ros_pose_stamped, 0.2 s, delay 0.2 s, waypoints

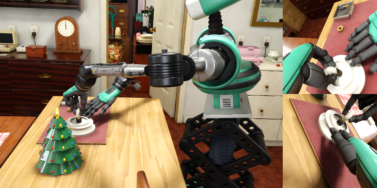R 495 164 22, 10 0 -99, 58 81 6, 29, tips 56 104 74, 26 144 96, 4 153 103, -18 145 97, -40 123 85. L 560 294 89, -1 0 -100, -90 43 1, 13, tips 14 -32 124, 24 -60 125, 5 -61 125, -10 -42 56, -22 -41 51. Base. Camera 55 1198 545, 25 -91 -34, -96 -28 4
right_pose: {position: {x: 0.4951, y: 0.1645, z: 0.0219}, orientation: {x: 0.307, y: 0.950, z: 0.015, w: 0.049}}
right_gripper: {position: 0.0291}
right_thumb: {thumb_x: 0.0556, thumb_y: 0.1043, thumb_z: 0.0739}
right_index: {index_x: 0.0264, index_y: 0.1436, index_z: 0.0963}
right_middle: {middle_x: 0.0039, middle_y: 0.1531, middle_z: 0.1025}
right_ring: {ring_x: -0.0176, ring_y: 0.1445, ring_z: 0.0971}
right_little: {little_x: -0.0400, little_y: 0.1227, little_z: 0.0847}
left_pose: {position: {x: 0.5600, y: 0.2939, z: 0.0891}, orientation: {x: 0.532, y: -0.847, z: -0.003, w: 0.006}}
left_gripper: {position: 0.0134}
left_thumb: {thumb_x: 0.0139, thumb_y: -0.0323, thumb_z: 0.1242}
left_index: {index_x: 0.0235, index_y: -0.0602, index_z: 0.1249}
left_middle: {middle_x: 0.0054, middle_y: -0.0612, middle_z: 0.1254}
left_ring: {ring_x: -0.0103, ring_y: -0.0421, ring_z: 0.0561}
left_little: {little_x: -0.0218, little_y: -0.0413, little_z: 0.0508}
base: {forward: 0.0000, left: 0.0000, turn_left: 0.000}

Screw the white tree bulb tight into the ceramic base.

right_pose: {position: {x: 0.4949, y: 0.1617, z: 0.0113}, orientation: {x: 0.306, y: 0.951, z: -0.014, w: 0.035}}
right_gripper: {position: 0.0140}
right_thumb: {thumb_x: 0.0555, thumb_y: 0.1043, thumb_z: 0.0739}
right_index: {index_x: 0.0269, index_y: 0.1442, index_z: 0.0958}
right_middle: {middle_x: 0.0080, middle_y: 0.1382, middle_z: 0.1164}
right_ring: {ring_x: -0.0177, ring_y: 0.1446, ring_z: 0.0971}
right_little: {little_x: -0.0405, little_y: 0.1235, little_z: 0.0843}
left_pose: {position: {x: 0.5600, y: 0.2939, z: 0.0871}, orientation: {x: 0.218, y: -0.976, z: 0.002, w: 0.005}}
left_gripper: {position: 0.0000}
left_thumb: {thumb_x: 0.0170, thumb_y: -0.0543, thumb_z: 0.1162}
left_index: {index_x: 0.0217, index_y: -0.0509, index_z: 0.1220}
left_middle: {middle_x: 0.0057, middle_y: -0.0493, middle_z: 0.1204}
left_ring: {ring_x: -0.0107, ring_y: -0.0424, ring_z: 0.0558}
left_little: {little_x: -0.0213, little_y: -0.0409, little_z: 0.0512}
base: {forward: -0.0002, left: 0.0000, turn_left: 0.001}
